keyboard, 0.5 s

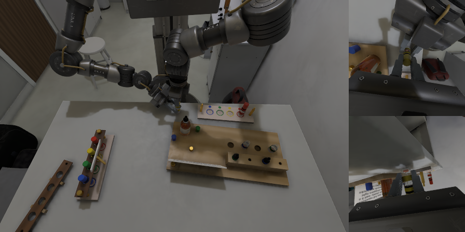R 4 641 458, 75 53 -40, 47 0 88, 23. L 8 586 456, -1 100 0, 28 0 96, 19. Base. Camera 666, -1 84 54, 100 1 0

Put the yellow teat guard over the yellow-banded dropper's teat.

R> x23 L> r15 x19
